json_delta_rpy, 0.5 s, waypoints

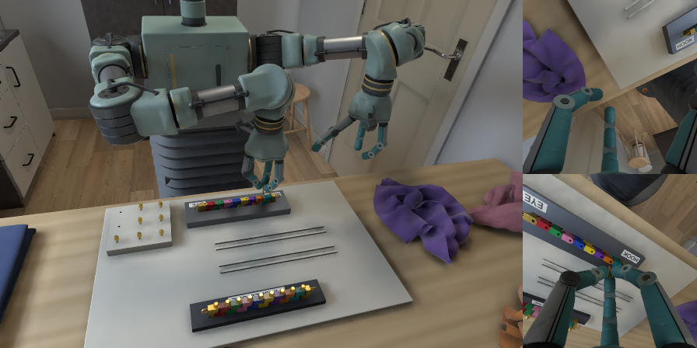R 427 104 94, 0 0 -100, 1 100 0, 5, tips 0 -10 146, 9 5 146, -9 5 146. L 427 335 162, 0 0 -100, -1 -100 0, 86, tips 0 111 126, 18 -10 146, -18 -10 147. Base. Camera 987 -84 584, -75 24 -62, 26 96 6

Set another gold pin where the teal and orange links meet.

{"right": {"position": {"x": -3.5, "y": 1.4, "z": -10.2}, "rotation": {"roll": 0.3, "pitch": 0.3, "yaw": -0.4}, "grip": 0.00, "thumb": {"thumb_x": 0.0, "thumb_y": 5.5, "thumb_z": -2.7}, "index": {"index_x": -7.3, "index_y": -4.1, "index_z": -4.3}, "middle": {"middle_x": 7.9, "middle_y": -4.0, "middle_z": -4.2}}, "left": {"position": {"x": 0.0, "y": -0.6, "z": 0.2}, "rotation": {"roll": -0.4, "pitch": -0.5, "yaw": -0.1}, "grip": 0.61, "thumb": {"thumb_x": 0.0, "thumb_y": 1.3, "thumb_z": -0.7}, "index": {"index_x": 0.8, "index_y": -0.2, "index_z": 0.3}, "middle": {"middle_x": -1.0, "middle_y": 0.0, "middle_z": 0.6}}, "base": {"forward": -0.1, "left": -0.4, "turn_left": 0.0}}
